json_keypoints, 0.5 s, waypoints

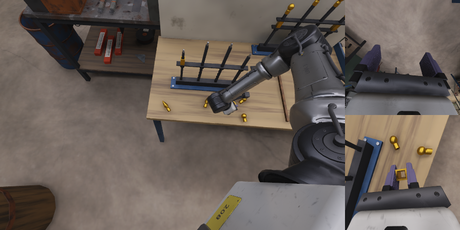R 233 -509 94, -27 -65 -71, -92 39 -1, 21. L 304 461 273, 0 0 -100, 0 -100 0, 94. Base. Head -45 69. Camera 200 -40 851, 26 -26 -93, -71 -71 0
{"right": {"points": [265.1, -430.9, 179.0, 251.8, -517.4, 94.4, 214.3, -501.6, 93.9]}, "left": {"points": [303.7, 461.3, 392.6, 303.7, 404.2, 272.6, 303.6, 518.2, 272.6]}, "base": [0.0, 0.0, 0.000], "head": [-0.783, 1.196]}

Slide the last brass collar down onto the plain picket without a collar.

{"right": {"points": [304.7, -447.1, 296.5, 248.1, -514.3, 214.1, 236.4, -498.0, 211.4]}, "left": {"points": [303.8, 461.2, 392.6, 303.7, 404.1, 272.6, 303.7, 518.1, 272.5]}, "head": [-0.780, 1.196]}
